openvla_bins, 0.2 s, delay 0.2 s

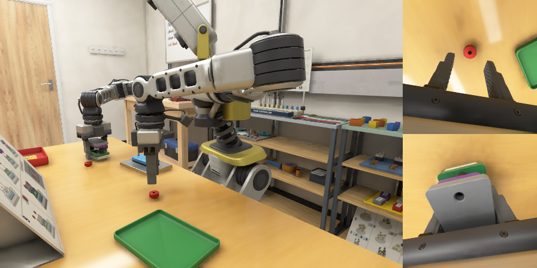R -398 78 920, 0 98 22, 65 -17 74, 53. L -119 101 598, 0 98 22, 8 22 -97, 47. Base. Camera 290, 0 -98 -22

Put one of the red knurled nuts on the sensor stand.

128 118 125 128 128 128 100 128 128 128 128 128 128 109 128 128 128
